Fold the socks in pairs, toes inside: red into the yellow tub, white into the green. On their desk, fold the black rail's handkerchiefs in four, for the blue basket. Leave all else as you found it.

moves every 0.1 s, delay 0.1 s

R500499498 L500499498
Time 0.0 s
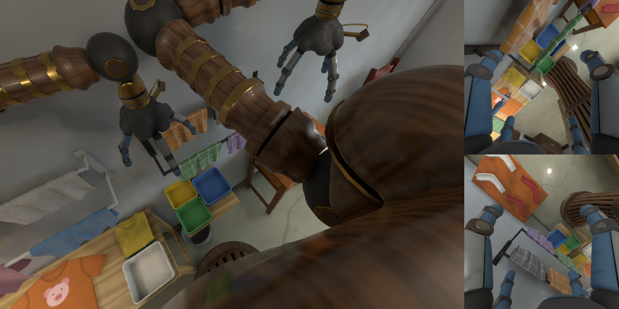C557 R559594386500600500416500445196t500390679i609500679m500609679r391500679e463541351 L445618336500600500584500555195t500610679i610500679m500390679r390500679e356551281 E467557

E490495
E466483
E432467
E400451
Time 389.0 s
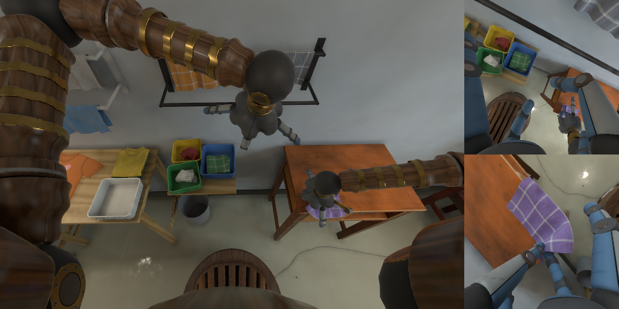C554 R593697330527594521404528499000t500496681i616500677m500515683r376500674e658573295 L514605353500588547533456584055t500537679i646500658m500463678r354500657e416530350 E500555

R521496500500499511500t500512494e523488445
R521496500500499512500e518484450
R521497500500500512500e513479460
R520499500500500512500e508476469
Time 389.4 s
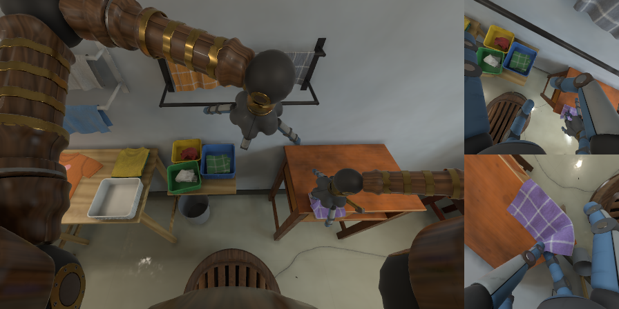C554 R601696331512597521401513499000t500496681i616500677m500515683r376500674e666567275 L514605353500588547533456583055t500537679i646500658m500463678r354500657e415529350 E500554

R519500500500500512500e505477475
R519501500500500512500e505483474
R520501500500500512500e503491476
R519503500500500512500e501488487
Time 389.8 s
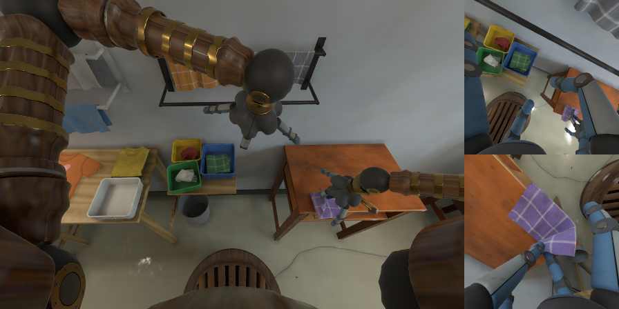C555 R609696331495598521400495499000t500496681i616500677m500515683r376500674e669558262 L514605353500589547533456584055t500537679i646500658m500463678r354500657e415529349 E500555

R518505499500500512500e500488494
R517505500500500512500e500492496
R515506501500500511500e501504493
R514507501500500511500e503519482
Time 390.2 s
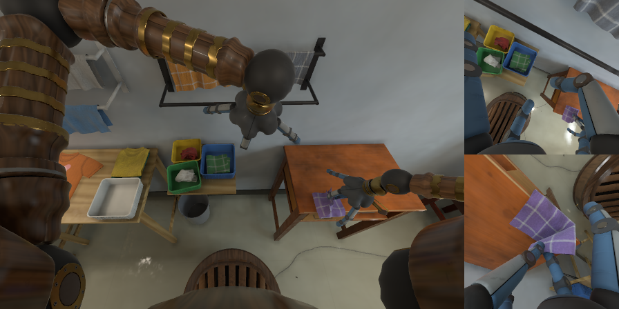C554 R617698331477595521403477499000t500496681i616500677m500515683r376500674e669554257 L514605353500588547533456584055t500537679i646500658m500463678r354500657e415530350 E500554

R513507500500500511500e504534469
R512508498500500511500e502543466
R510509498500500512500e499547469
R508510500500500512500e497545474
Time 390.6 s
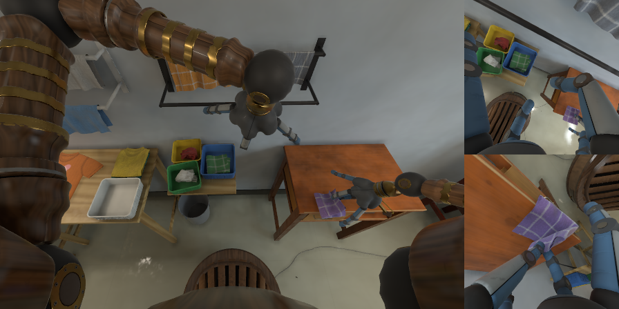C554 R623702332462590520408461499000t500496681i616500677m500515683r376500674e670566245 L514605353500588547533456584055t500537679i646500658m500463678r354500657e415530350 E500555

R506511500501500512500e496540485
R506510500501500512500
R505511500500500511500
R503511500500500511500
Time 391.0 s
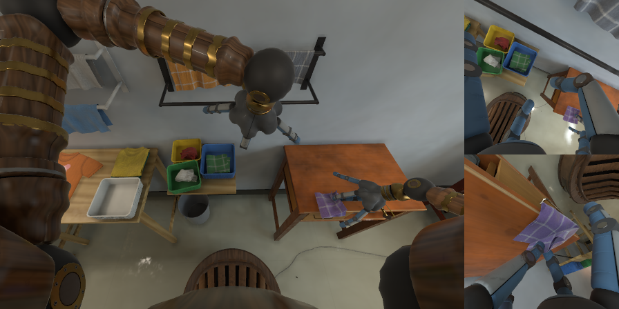C554 R626706332446581521417445499000t500496681i616500677m500515683r376500674e668582236 L514604353500588547533456584055t500537679i646500658m500463678r354500657e415529350 E500555

R501508499500500507500
R500503499500500503500
R499499499
hold
